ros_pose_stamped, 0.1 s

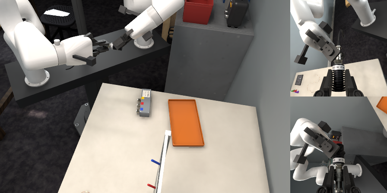R 383 -64 282, -2 99 -17, 17 -16 -97, 17. L 408 7 291, -11 -84 -54, -58 49 -64, 24. Camera 1081 -305 856, -53 35 -77, 51 86 4
right_pose: {position: {x: 0.3828, y: -0.0637, z: 0.2824}, orientation: {x: -0.760, y: -0.071, z: -0.046, w: 0.644}}
right_gripper: {position: 0.0170}
left_pose: {position: {x: 0.4077, y: 0.0067, z: 0.2910}, orientation: {x: 0.245, y: -0.841, z: 0.440, w: 0.196}}
left_gripper: {position: 0.0238}

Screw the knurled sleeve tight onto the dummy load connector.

right_pose: {position: {x: 0.3828, y: -0.0638, z: 0.2748}, orientation: {x: -0.656, y: 0.053, z: 0.076, w: 0.749}}
right_gripper: {position: 0.0002}
left_pose: {position: {x: 0.4071, y: 0.0073, z: 0.2918}, orientation: {x: 0.241, y: -0.841, z: 0.442, w: 0.201}}
left_gripper: {position: 0.0002}
